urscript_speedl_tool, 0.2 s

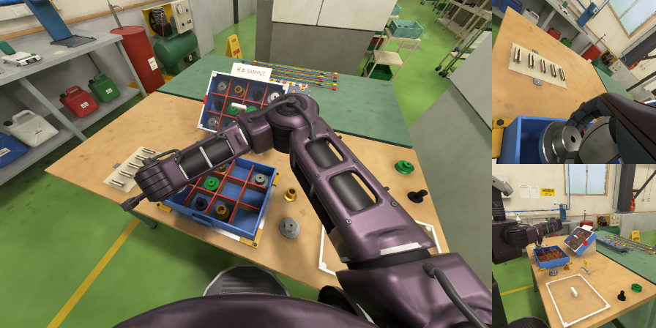R -216 421 261, 0 99 12, -48 -11 87, 29, tips 12 18 104, 20 59 105, 5 60 106, -8 36 47, -18 35 43. Base. Head 0 52. Camera 527, 0 79 62, 100 0 0

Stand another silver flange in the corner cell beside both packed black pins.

speedl(in_tool([0.020, -0.001, 0.010, -0.03, 0.00, -0.06]), a=5)
rq_move(211)
set_thumb([0.000, 0.000, 0.000])
set_index([0.000, 0.000, 0.000])
set_middle([0.000, 0.000, 0.000])
set_ring([0.000, 0.000, 0.000])
set_little([0.000, 0.000, 0.000])
set_base([0.000, 0.000, 0.00])
set_head([0.00, 0.00])
